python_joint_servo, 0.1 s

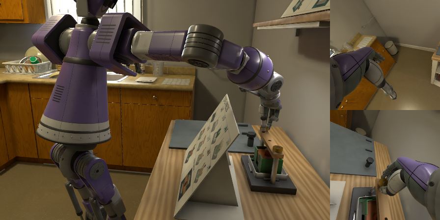R joints 72 101 -86 86 119 -33 -33, 341 -587 1016, 0 1 -100, 100 4 0, 21, tips 14 29 124, 24 65 125, 7 64 125, -10 40 60. L joints 51 44 -23 121 43 -101 38, 463 227 1121, 0 0 -100, -100 0 0, 96, tips 15 12 123, 21 -106 124, 4 -106 125, -13 -107 122. Torso joints 528. Base. Camera -619 -858 1356, 75 59 -29, 62 -79 2
right.servo_j([1.261, 1.765, -1.498, 1.501, 2.070, -0.583, -0.573])
right.gripper.move(0.021)
right.move_thumb(0.014, 0.029, 0.124)
right.move_index(0.024, 0.065, 0.125)
right.move_middle(0.007, 0.064, 0.125)
right.move_ring(-0.010, 0.040, 0.060)
left.servo_j([0.897, 0.769, -0.402, 2.110, 0.745, -1.764, 0.658])
left.gripper.move(0.096)
left.move_thumb(0.015, 0.012, 0.123)
left.move_index(0.021, -0.106, 0.124)
left.move_middle(0.004, -0.106, 0.125)
left.move_ring(-0.013, -0.107, 0.122)
torso.move(0.528)
base.move(0.000, 0.000, 0.000)

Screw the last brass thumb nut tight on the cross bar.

right.servo_j([1.115, 1.801, -1.392, 1.629, 1.683, -0.475, 0.027])
right.gripper.move(0.006)
right.move_thumb(0.017, 0.043, 0.120)
right.move_index(0.023, 0.058, 0.123)
right.move_middle(0.006, 0.058, 0.123)
right.move_ring(-0.010, 0.041, 0.058)
left.servo_j([0.897, 0.769, -0.402, 2.109, 0.746, -1.763, 0.657])
